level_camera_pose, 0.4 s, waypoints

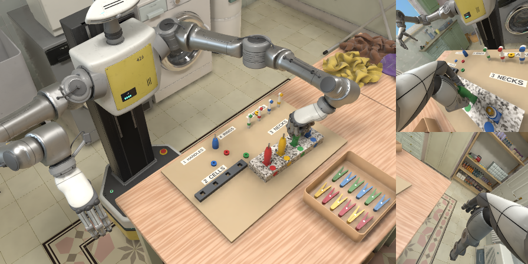R -322 827 491, 0 100 0, 57 0 -82, 104, tips 9 -10 133, 25 112 135, 7 113 135, -11 113 131. L 300 965 872, -4 100 4, 99 3 12, 13, tips 15 -30 134, 17 -71 136, 7 -49 67, -11 -46 60. Base. Camera 1076, -4 73 68, 100 6 0
R420707373500600500557500418104t500500500i500500500m500500500r500500500 L575741468496600504599503512013t500500500i500500500m500500500r500500500 B500500500

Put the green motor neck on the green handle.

R420707373500600500558500419104 L575741468497600501575502566020t499505500i499494500m500501504r500501505
